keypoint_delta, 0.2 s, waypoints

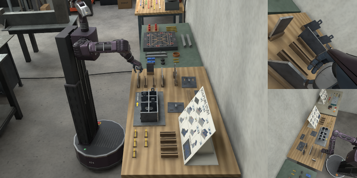R -46 1120 1923, 0 99 -13, 100 0 -5, 21, tips 13 22 105, 20 56 105, 5 56 106, -8 34 55, -18 33 50. Base. Camera 1246, -4 56 83, 100 7 0

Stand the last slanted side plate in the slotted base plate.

R501501498505501501496501501t500500500m500500500r500500499l501500499
